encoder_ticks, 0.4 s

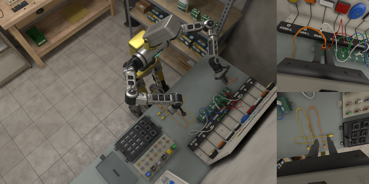R joints 118 42 -116 95 -70 82 47, 470 -210 1028, 0 0 -100, 0 -100 0, 28. L joints 100 56 -117 103 -142 43 76, 596 280 965, 78 -1 -63, -1 -100 0, 12. Torso joints 417. Base. Camera 726 -736 2469, -34 29 -89, 71 70 -5
3387,2522,724,3129,1248,2976,2584,28,3180,2691,719,3220,428,2533,2916,12,417,0,0,2048

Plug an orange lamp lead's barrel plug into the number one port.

3388,2522,725,3128,1249,2977,2584,28,3099,2612,731,3079,395,2464,2937,0,416,0,0,2048
